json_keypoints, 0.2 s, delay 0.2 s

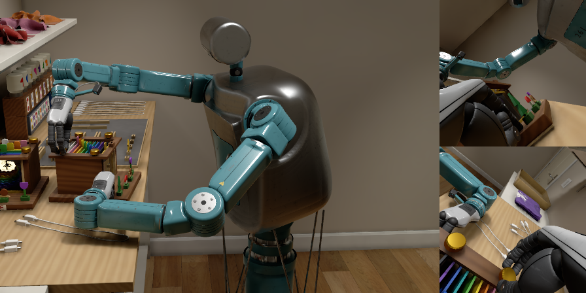R 627 2 154, -1 0 -100, 48 88 0, 16, tips 16 32 123, 24 62 125, 6 63 124. L 511 66 28, -24 -73 -64, 20 60 -77, 0, tips 21 -44 81, 17 -50 125, 6 -44 75. Base. Camera 705 1598 638, -30 -91 -30, -95 31 1
{"right": {"points": [628.1, 1.9, 274.1, 618.6, -14.0, 154.1, 635.9, 17.7, 154.0], "thumb": [16.1, 31.6, 123.4], "index": [23.9, 62.2, 124.5], "middle": [6.1, 63.3, 124.0]}, "left": {"points": [540.3, 154.0, 104.7, 513.4, 72.0, 20.7, 509.5, 60.0, 36.1], "thumb": [20.9, -44.3, 80.6], "index": [16.8, -50.3, 125.2], "middle": [6.1, -43.5, 74.6]}, "base": [0.0, 0.0, 0.000]}

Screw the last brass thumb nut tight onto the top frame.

{"right": {"points": [628.0, 3.2, 273.9, 617.1, 0.2, 154.0, 637.6, 5.4, 153.9], "thumb": [16.7, 47.1, 118.5], "index": [22.8, 57.1, 122.5], "middle": [6.3, 56.9, 121.3]}, "left": {"points": [540.1, 153.9, 102.4, 513.3, 72.2, 18.1, 509.3, 60.1, 33.5], "thumb": [21.4, -44.1, 80.6], "index": [16.7, -51.0, 124.4], "middle": [6.1, -43.6, 74.6]}, "base": [0.1, 0.1, 0.000]}
